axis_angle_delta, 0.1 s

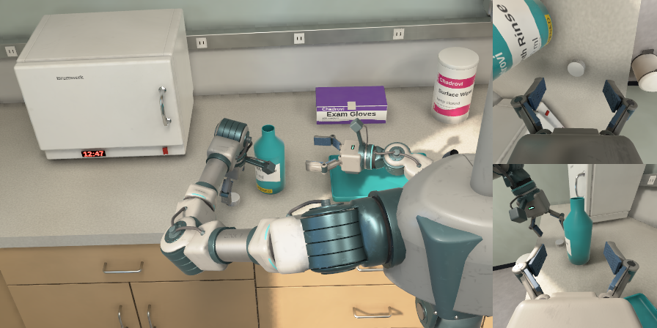R 576 125 1038, 44 89 -6, 90 -45 -1, 96. L 578 328 972, 30 0 -95, -83 49 -26, 96. Camera -692 465 2061, 77 -11 -63, -19 -98 -6

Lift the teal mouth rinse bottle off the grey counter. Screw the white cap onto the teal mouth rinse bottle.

right position: 0.6 0.7 -0.5; rotation: 0.43 -0.59 -0.69 1.4
left position: 1.1 -0.1 -0.9; rotation: 0.26 0.07 0.96 3.6
